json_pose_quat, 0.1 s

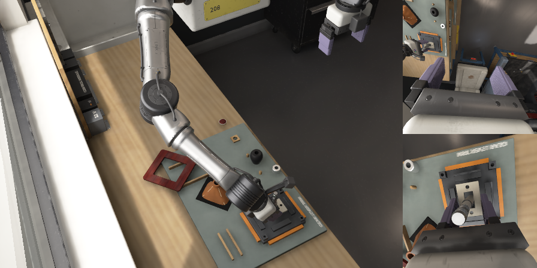R 650 -192 68, -1 50 -86, 100 1 -1, 43. L 497 92 443, 0 0 -100, 0 100 0, 94. Camera 1130 -570 1096, -61 24 -75, 44 90 -7
{"right": {"position": [0.650, -0.192, 0.068], "rotation": [0.187, -0.681, -0.684, -0.181], "gripper": 0.043}, "left": {"position": [0.497, 0.092, 0.443], "rotation": [0.000, 0.000, -1.000, 0.000], "gripper": 0.094}}

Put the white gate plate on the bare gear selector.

{"right": {"position": [0.650, -0.192, 0.056], "rotation": [0.185, -0.682, -0.684, -0.181], "gripper": 0.032}}
